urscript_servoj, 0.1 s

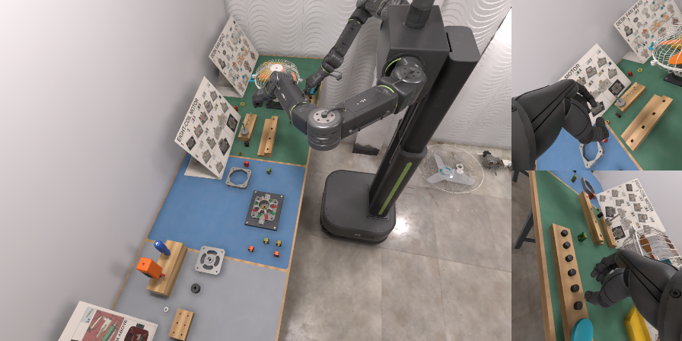R joints 43 71 -94 122 1 -34 54, 374 -235 89, 15 -12 -98, 77 63 4, 25, tips 13 21 104, 20 58 105, 5 59 105, -8 33 56, -18 33 50. L joints 93 50 -101 111 61 -53 61, 543 126 310, -3 -14 -99, -97 25 0, 12, tips 14 -22 90, 15 -56 92, 5 -37 62, -8 -34 55, -18 -34 49. Torso joints 860. Base. Camera 303 985 1127, 20 -54 -82, -97 -22 -9
servoj([0.7439, 1.2433, -1.6443, 2.1305, 0.0217, -0.5993, 0.9346]) # right
rq_move(175) # right
set_thumb([0.013, 0.021, 0.104]) # right
set_index([0.020, 0.058, 0.105]) # right
set_middle([0.005, 0.059, 0.105]) # right
set_ring([-0.008, 0.033, 0.056]) # right
set_little([-0.018, 0.033, 0.050]) # right
servoj([1.6243, 0.8657, -1.7545, 1.9369, 1.0733, -0.9206, 1.0608]) # left
rq_move(218) # left
set_thumb([0.014, -0.022, 0.090]) # left
set_index([0.015, -0.056, 0.092]) # left
set_middle([0.005, -0.037, 0.062]) # left
set_ring([-0.008, -0.034, 0.055]) # left
set_little([-0.018, -0.034, 0.049]) # left
set_torso([0.860])
set_base([0.000, 0.000, 0.0000])

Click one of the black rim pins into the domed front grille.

servoj([0.6717, 1.1735, -1.6205, 2.0354, -0.0958, -0.5916, 0.9973]) # right
rq_move(174) # right
set_index([0.020, 0.059, 0.105]) # right
rq_move(219) # left
set_index([0.015, -0.056, 0.091]) # left
set_ring([-0.008, -0.034, 0.056]) # left
